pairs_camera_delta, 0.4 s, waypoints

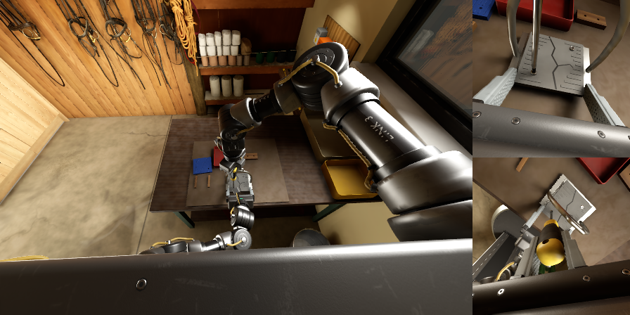R -12 60 705, 0 57 82, 54 -69 48, 32. L 16 167 838, -4 -35 94, 100 -4 3, 101. Base. Head -2 55. Camera 819, 0 -57 -82

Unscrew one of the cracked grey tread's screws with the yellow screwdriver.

R: position x=+1 y=+1 z=+4 rotation rx=+0.0 ry=-31.2 rz=-45.0 grip=-32 | L: position x=+0 y=+0 z=+0 rotation rx=+0.1 ry=+0.1 rz=+0.1 grip=-10 | base forward=+0 left=+0 turn_left=+0.0
